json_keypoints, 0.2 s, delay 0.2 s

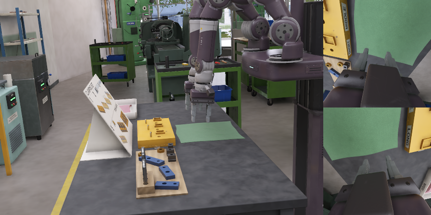R 375 -120 79, 10 -1 -99, 99 2 10, 50. L 372 82 80, 11 0 -99, -99 -2 -11, 50. Base. Camera 570 1560 506, -3 -97 -24, -100 4 -6
{"right": {"points": [362.3, -119.2, 198.6, 339.9, -120.8, 75.6, 409.8, -119.3, 82.9]}, "left": {"points": [358.5, 81.3, 198.9, 336.6, 80.9, 75.8, 406.6, 82.3, 83.4]}, "base": [0.0, 0.0, 0.000]}

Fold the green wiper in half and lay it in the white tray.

{"right": {"points": [340.0, -87.5, 183.1, 305.3, -88.8, 63.0, 375.6, -87.6, 63.2]}, "left": {"points": [335.9, 113.3, 182.8, 300.8, 112.4, 62.8, 371.2, 113.7, 62.8]}, "base": [0.1, 0.0, 0.000]}
